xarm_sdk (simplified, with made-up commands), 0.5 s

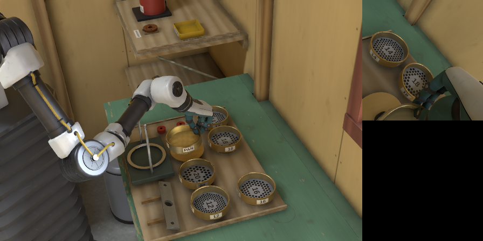R 416 -412 914, -3 1 -100, 94 -34 -3, 0, tips 15 40 124, 24 51 125, 6 52 124, -10 43 56, -22 42 51. Base. Camera -495 -1131 1820, 61 52 -60, 61 -79 -7
arm.set_servo_cartesian([416.0, -412.1, 913.5, -178.4, 0.0, 70.4])
arm.set_gripper_position(0)
arm.move_thumb(14.8, 40.4, 123.7)
arm.move_index(23.6, 51.1, 125.2)
arm.move_middle(5.5, 51.9, 124.0)
arm.move_ring(-10.3, 42.7, 55.8)
arm.move_little(-21.9, 41.8, 50.7)
base.move(0.0, 0.0, 0.0)

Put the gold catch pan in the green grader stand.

arm.set_servo_cartesian([349.1, -323.5, 902.2, -177.0, -0.1, 68.7])
arm.set_gripper_position(4)
arm.move_thumb(21.1, 79.4, 99.7)
arm.move_index(17.7, 29.8, 113.4)
arm.move_middle(4.3, 35.0, 113.5)
arm.move_ring(-10.7, 43.3, 55.6)
arm.move_little(-21.5, 41.8, 50.6)
base.move(0.1, 0.1, 0.0)
